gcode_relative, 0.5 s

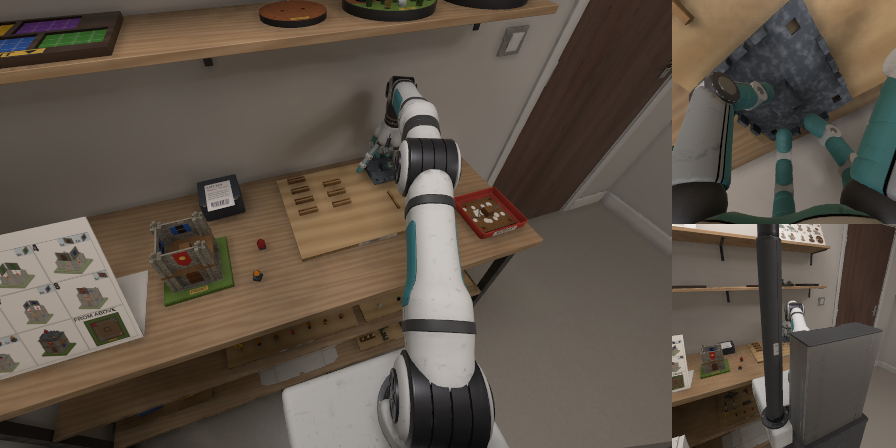R 773 -257 67, 11 0 -99, 99 3 11, 43, tips 0 -29 146, 112 -36 129, 17 24 146, -17 24 147, -113 -37 129. Base. Head -18 49. Camera 17 162 717, 62 -20 -76, -30 -95 0

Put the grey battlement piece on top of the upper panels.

G91 G1 X0.8 Y0.6 Z-18.3 A0.4 B-0.7 C0.0 S29.9
M100 (thumb) 0.0 6.2 0.0
M100 (middle) -4.3 -5.9 0.1
M100 (ring) 4.4 -6.9 0.1
